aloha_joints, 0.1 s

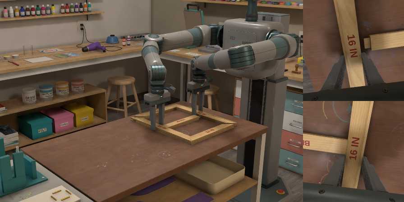R joints 88 11 -102 69 -87 78 -34, 705 -29 816, 0 0 -100, 100 2 0, 40. L joints 92 9 -107 120 83 -75 23, 416 -38 817, 0 0 -100, 100 2 0, 40. Torso joints 651. Base. Camera 1909 1298 1510, -63 -72 -30, -75 66 0
[1.604, 0.159, -1.866, 2.091, 1.446, -1.303, 0.396, 0.31, 1.542, 0.191, -1.783, 1.200, -1.521, 1.357, -0.586, 0.31, 0.651, 0.000, 0.000, 0.000]

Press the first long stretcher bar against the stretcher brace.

[1.602, 0.160, -1.867, 2.090, 1.446, -1.302, 0.393, 0.23, 1.543, 0.200, -1.785, 1.232, -1.526, 1.354, -0.581, 0.23, 0.650, 0.000, 0.000, 0.000]
